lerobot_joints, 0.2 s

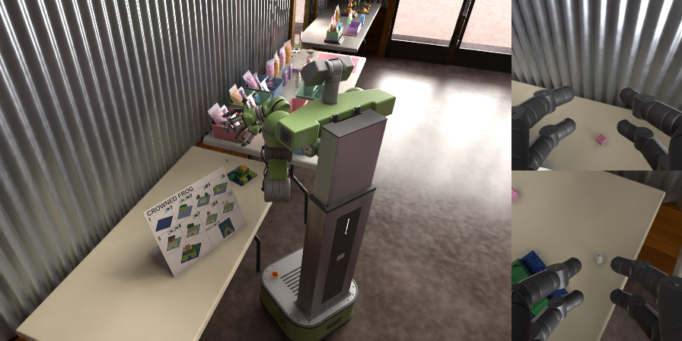R joints -13 6 56 53 65 -105 78, 615 66 136, 28 61 -74, 91 -42 0, 28, tips 18 -22 147, 18 22 147, -18 21 147, -18 -22 146. L joints -36 -40 97 103 45 140 -122, 380 273 431, 57 74 -35, 79 -61 0, 43, tips 18 29 146, 18 -30 147, -18 -30 147, -18 30 146. Torso joints 591. Base. Camera -924 959 1279, 67 -43 -60, -54 -84 1
{"right_j1.pos": -13.4, "right_j2.pos": 6.5, "right_j3.pos": 56.1, "right_j4.pos": 53.0, "right_j5.pos": 64.9, "right_j6.pos": -105.1, "right_j7.pos": 78.1, "right_grip.pos": 22, "right_thumb_x.pos": 18.4, "right_thumb_y.pos": -22.0, "right_thumb_z.pos": 146.9, "right_index_x.pos": 18.4, "right_index_y.pos": 21.6, "right_index_z.pos": 146.7, "right_middle_x.pos": -18.4, "right_middle_y.pos": 21.4, "right_middle_z.pos": 146.8, "right_ring_x.pos": -18.4, "right_ring_y.pos": -21.8, "right_ring_z.pos": 146.3, "left_j1.pos": -35.6, "left_j2.pos": -39.7, "left_j3.pos": 96.5, "left_j4.pos": 103.4, "left_j5.pos": 45.3, "left_j6.pos": 139.6, "left_j7.pos": -122.3, "left_grip.pos": 34, "left_thumb_x.pos": 18.4, "left_thumb_y.pos": 29.5, "left_thumb_z.pos": 146.4, "left_index_x.pos": 18.4, "left_index_y.pos": -29.5, "left_index_z.pos": 146.8, "left_middle_x.pos": -18.4, "left_middle_y.pos": -29.5, "left_middle_z.pos": 146.7, "left_ring_x.pos": -18.4, "left_ring_y.pos": 29.7, "left_ring_z.pos": 146.4, "t1.pos": 591.2, "forward.pos": 0.0, "left.pos": 0.0, "turn_left.pos": 0.0}

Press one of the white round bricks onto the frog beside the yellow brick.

{"right_j1.pos": -16.7, "right_j2.pos": 12.3, "right_j3.pos": 50.0, "right_j4.pos": 49.0, "right_j5.pos": 60.5, "right_j6.pos": -98.2, "right_j7.pos": 74.5, "right_grip.pos": 22, "right_thumb_x.pos": 18.4, "right_thumb_y.pos": -22.4, "right_thumb_z.pos": 147.1, "right_index_x.pos": 18.4, "right_index_y.pos": 21.9, "right_index_z.pos": 146.8, "right_middle_x.pos": -18.4, "right_middle_y.pos": 21.7, "right_middle_z.pos": 146.8, "right_ring_x.pos": -18.4, "right_ring_y.pos": -21.5, "right_ring_z.pos": 146.7, "left_j1.pos": -31.3, "left_j2.pos": -29.2, "left_j3.pos": 96.5, "left_j4.pos": 100.7, "left_j5.pos": 37.7, "left_j6.pos": 140.8, "left_j7.pos": -131.5, "left_grip.pos": 34, "left_thumb_x.pos": 18.4, "left_thumb_y.pos": 29.8, "left_thumb_z.pos": 147.1, "left_index_x.pos": 18.4, "left_index_y.pos": -29.8, "left_index_z.pos": 146.9, "left_middle_x.pos": -18.4, "left_middle_y.pos": -29.7, "left_middle_z.pos": 146.3, "left_ring_x.pos": -18.4, "left_ring_y.pos": 29.9, "left_ring_z.pos": 146.4, "t1.pos": 591.2, "forward.pos": 0.0, "left.pos": -0.1, "turn_left.pos": 0.0}
